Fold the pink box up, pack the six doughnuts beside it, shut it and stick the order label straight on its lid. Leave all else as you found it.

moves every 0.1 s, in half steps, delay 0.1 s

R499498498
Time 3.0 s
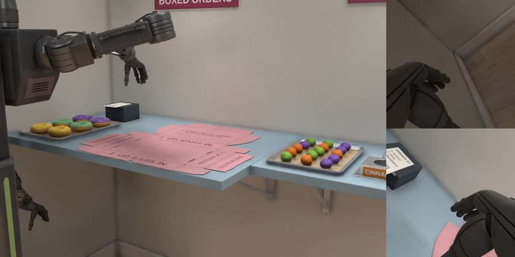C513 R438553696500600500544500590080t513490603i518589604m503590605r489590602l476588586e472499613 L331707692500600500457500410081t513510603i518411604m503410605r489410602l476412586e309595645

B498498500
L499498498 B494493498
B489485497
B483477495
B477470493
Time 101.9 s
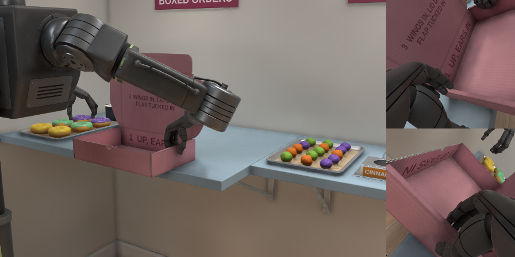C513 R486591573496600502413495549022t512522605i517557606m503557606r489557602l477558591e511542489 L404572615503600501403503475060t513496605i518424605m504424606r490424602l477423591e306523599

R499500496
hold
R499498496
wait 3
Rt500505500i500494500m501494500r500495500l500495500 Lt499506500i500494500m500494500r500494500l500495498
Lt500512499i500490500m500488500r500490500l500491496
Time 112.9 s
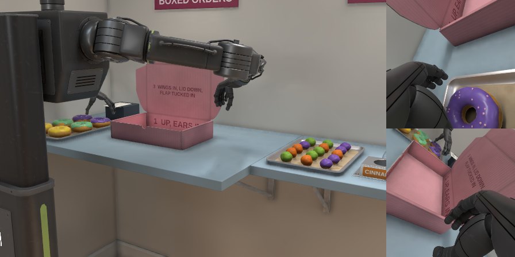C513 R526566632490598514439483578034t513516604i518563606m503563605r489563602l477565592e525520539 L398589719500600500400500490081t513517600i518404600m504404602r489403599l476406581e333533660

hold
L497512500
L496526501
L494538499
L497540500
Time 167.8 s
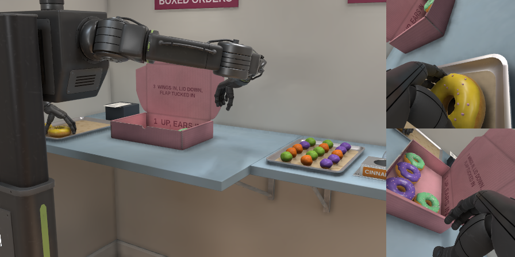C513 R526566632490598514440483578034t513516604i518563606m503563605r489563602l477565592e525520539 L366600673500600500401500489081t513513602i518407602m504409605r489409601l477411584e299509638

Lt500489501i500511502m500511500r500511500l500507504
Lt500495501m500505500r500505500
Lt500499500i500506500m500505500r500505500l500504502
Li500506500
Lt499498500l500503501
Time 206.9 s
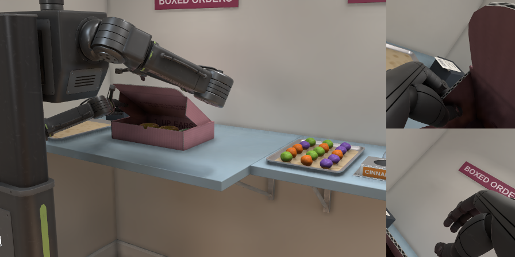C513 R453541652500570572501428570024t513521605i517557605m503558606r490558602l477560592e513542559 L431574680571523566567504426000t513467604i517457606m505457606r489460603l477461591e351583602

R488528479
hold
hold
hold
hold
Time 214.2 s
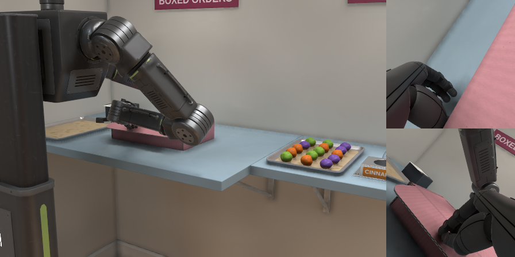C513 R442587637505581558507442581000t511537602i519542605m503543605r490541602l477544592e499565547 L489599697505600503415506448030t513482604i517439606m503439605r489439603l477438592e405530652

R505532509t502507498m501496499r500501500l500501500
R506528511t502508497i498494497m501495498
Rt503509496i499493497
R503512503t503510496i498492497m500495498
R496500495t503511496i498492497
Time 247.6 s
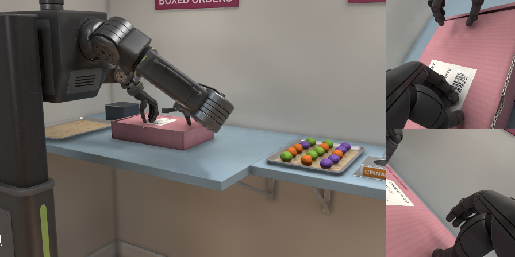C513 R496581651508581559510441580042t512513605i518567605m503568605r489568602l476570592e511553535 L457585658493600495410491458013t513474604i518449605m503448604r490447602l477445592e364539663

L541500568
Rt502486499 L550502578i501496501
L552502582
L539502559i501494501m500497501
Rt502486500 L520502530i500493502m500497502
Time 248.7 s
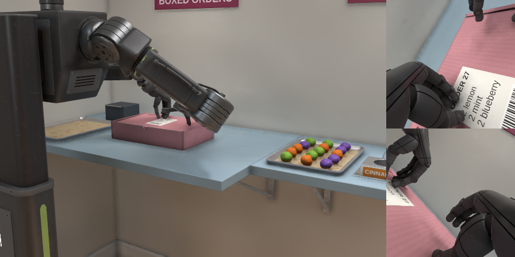C513 R496581651508581559510441580043t512512604i518567605m503568605r489568602l476570592e511553535 L468584675493600495410491458015t512474604i518447605m504447605r490446602l477445592e375536663

R504438486t502490499 L483442498t500517500i500480498m500481499r500484500l499484500
R510442468t499506500 L472444497500500497500t500514500i500491499m500490499r500487500l500487500
R523456437504500499500t498511500 L455456499502498496500i500499500m500498499
R538466411506500501500 L440464503503496495500i500503501m500501500
R551476390507500499500t499506500 L423468507503496495500l501499500
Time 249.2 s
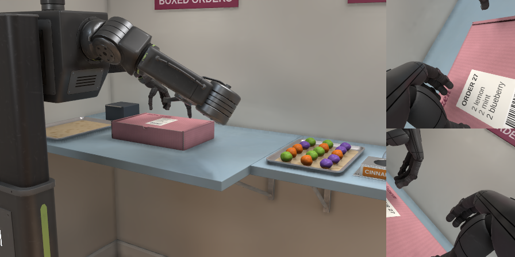C513 R499570645508580559511440579048t513507604i518567605m503568605r489568602l476570592e516545526 L463574675494600496410493457056t512494604i518425605m504426605r490427603l476425592e368532665

R555482379507500499500 L407472510505494493500
R559488373507500499500 L392476511505494491500i500501500
R554494380507500499500e486422387 L382478515507494489500
R536498415e489440424 L375484515507494489500
R515502456502498499500 L373486517507492489500
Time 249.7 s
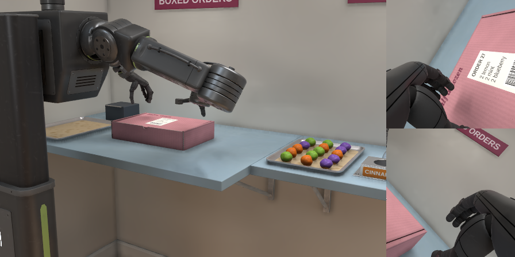C513 R510566622509577563511436576044t513511604i518567605m503568605r489568602l476570592e515533503 L445568678500600499412500453056t512495604i518427605m504426605r490427602l477426592e349531665

L373492517507492489500
L375494518507492489500
L373496517507492489500
L381496513507492489500
L415498508
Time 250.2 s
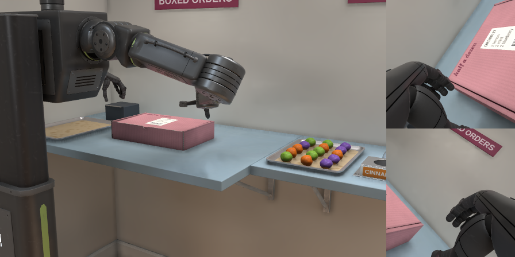C513 R512567617508576564510436576044t513511604i518567605m503568605r489568602l476570592e514528499 L416566683510599506415511448056t512495604i518427605m504426605r490427602l477426592e315521653

hold
L488500502
hold
hold
hold
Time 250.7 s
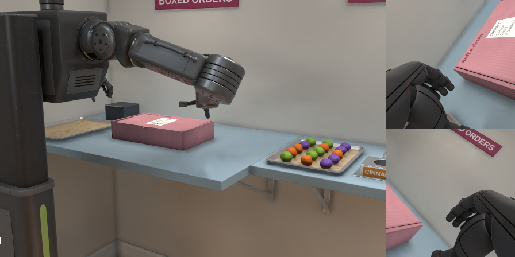C513 R513567616508577564510436576044t513511604i518567605m503568605r489568602l476570592e514529499 L408566684512599507416514447056t512495604i518427605m504426605r490427602l477426592e311518650

hold
R496498495
L500500497
R497498497
hold
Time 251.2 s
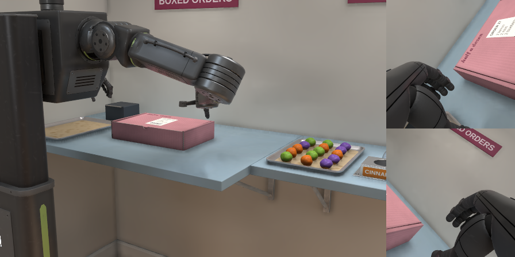C513 R512567616508576564510436576044t513511604i518567605m503568605r489568602l476570592e514528499 L408566683512599507416514447056t512495604i518427605m504426605r490427602l477426592e311518650

hold
hold
hold
hold
hold
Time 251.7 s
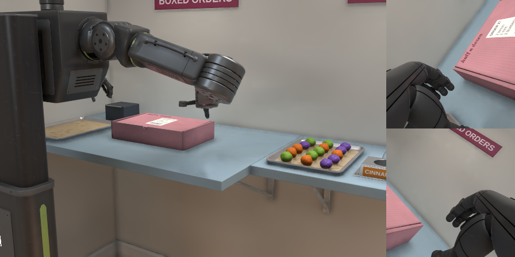C513 R512566616508576564510436576044t513511604i518567605m503568605r489568602l476570592e514528499 L408566683512599507416514447056t512495604i518427605m504426605r490427602l477426592e311518650

hold
hold
hold
hold
hold
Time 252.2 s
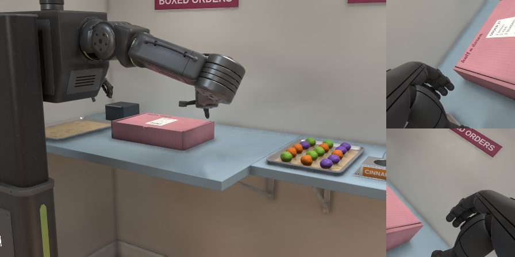C513 R512567616508576564510436576044t513511604i518567605m503568605r489568602l476570592e514528499 L408566683512599507416514447056t512495604i518427605m504426605r490427602l477426592e311518650

done
